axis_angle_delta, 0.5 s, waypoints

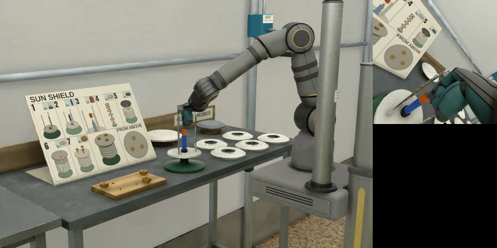R 420 213 986, 26 -13 -96, 86 -42 29, 0, tips 17 37 68, 14 42 105, 5 37 62. Base. Camera -687 1350 1355, 68 -70 -22, -72 -70 0

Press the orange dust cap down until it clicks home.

position: 0.2 -0.2 -0.3; rotation: -0.18 0.98 -0.06 0.4; thumb: 0.0 0.0 0.0; index: 0.0 -0.4 -0.2; middle: 0.0 0.0 0.0
base: 0.0 0.0 0.0
